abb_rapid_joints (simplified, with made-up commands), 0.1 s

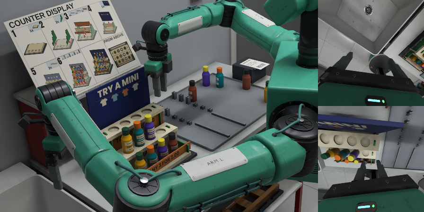R joints 105 42 -93 108 102 -94 77, 545 -171 242, 0 0 -100, -18 -98 0, 33. L joints 98 53 -83 92 -85 103 -140, 617 344 259, 0 0 -100, 0 -100 0, 110. Torso joints 635. Base. Camera 35 1181 939, 32 -83 -46, -94 -32 -8
T_ROB_R: MoveAbsJ [104.8,41.7,-92.5,107.6,102.5,-93.6,76.6], v10, fine, tool0;
T_ROB_R: g_MoveTo 33.5;
T_ROB_L: MoveAbsJ [98.1,53.2,-83.0,92.0,-84.6,103.2,-140.2], v10, fine, tool0;
T_ROB_L: g_MoveTo 110.0;
Set_torso [634.9];
Set_base [0.0,0.0,0.0];

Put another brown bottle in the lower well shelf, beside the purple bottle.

T_ROB_R: MoveAbsJ [105.1,51.3,-92.6,112.8,102.5,-94.9,60.4], v400, fine, tool0;
T_ROB_R: g_MoveTo 36.5;
T_ROB_L: MoveAbsJ [98.2,53.1,-83.0,92.0,-84.6,103.2,-140.3], v10, fine, tool0;
